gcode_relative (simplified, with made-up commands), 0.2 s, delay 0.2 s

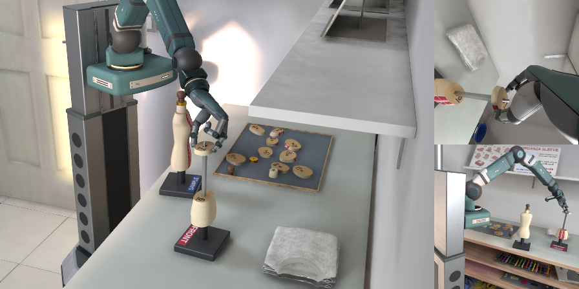R 728 -289 303, 18 -57 -80, 96 27 2, 26, tips 14 17 124, 15 74 125, 6 44 66. Base. Camera 1542 -1178 861, -60 68 -42, 74 67 3

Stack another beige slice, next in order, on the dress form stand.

G91 G1 X-0.1 Y0.1 Z-20.6 A0.0 B0.0 C0.0 S11.0
